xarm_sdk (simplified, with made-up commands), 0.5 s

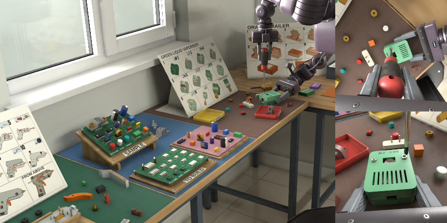R 455 -69 758, 20 87 -45, 97 -23 -1, 66. L 490 -47 952, 0 0 -100, -67 -75 0, 31. Base. Camera -827 1508 1478, 75 -56 -36, -62 -78 -6
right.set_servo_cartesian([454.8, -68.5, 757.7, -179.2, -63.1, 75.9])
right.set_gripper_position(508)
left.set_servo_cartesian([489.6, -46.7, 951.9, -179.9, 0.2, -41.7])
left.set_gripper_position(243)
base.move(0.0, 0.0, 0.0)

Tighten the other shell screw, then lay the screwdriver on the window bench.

right.set_servo_cartesian([454.9, -68.7, 757.7, -179.2, -63.2, 75.9])
right.set_gripper_position(430)
left.set_servo_cartesian([488.9, -43.8, 952.0, -179.6, 0.0, 21.2])
left.set_gripper_position(169)
base.move(-0.1, 0.1, 0.0)
